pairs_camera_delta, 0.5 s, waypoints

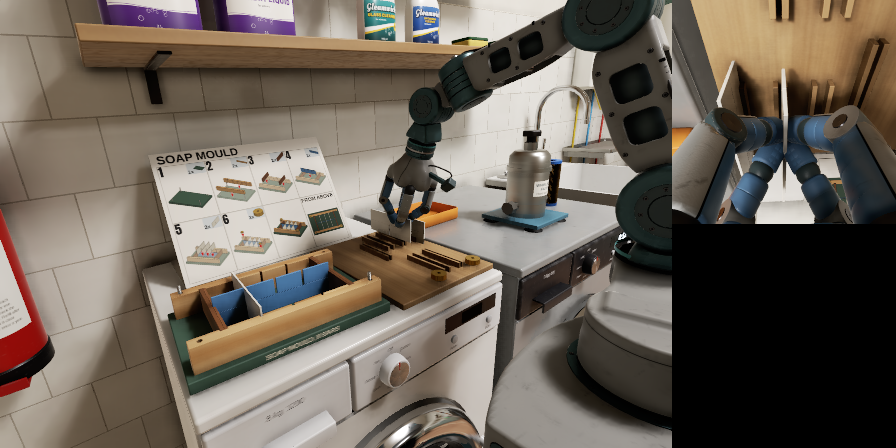R 151 -13 826, -15 84 52, -97 -24 11, 3, tips 0 -10 157, 12 0 157, 0 12 157, -10 0 157. Base. Camera 327, -7 -95 -30

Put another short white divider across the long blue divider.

position x=-44 y=-39 z=-65 rotation rx=-0.3 ry=-0.2 rz=+0.4 grip=-3 thumb thumb_x=+0 thumb_y=+25 thumb_z=-18 index index_x=-36 index_y=+0 index_z=-29 middle middle_x=+0 middle_y=-36 middle_z=-29 ring ring_x=+36 ring_y=+0 ring_z=-29 | base forward=+0 left=+0 turn_left=+0.0
